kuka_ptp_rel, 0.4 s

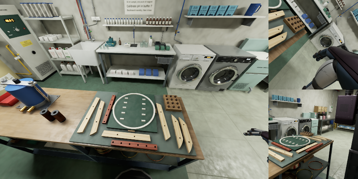R joints 16 129 -64 119 86 -1 14, 294 -491 265, -1 -15 -99, 100 1 -1, 81, tips 13 -11 103, 20 89 104, 5 90 105, -8 34 56, -18 33 50. Torso joints 742. Base. Head 6 43. Camera 132 5 689, 73 8 -68, 10 -99 0

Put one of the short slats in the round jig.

PTP_REL {A1 17.75, A2 -21.28, A3 -6.70, A4 -11.58, A5 8.86, A6 -22.30, A7 -30.50}
SET_torso({t1 -0.9})
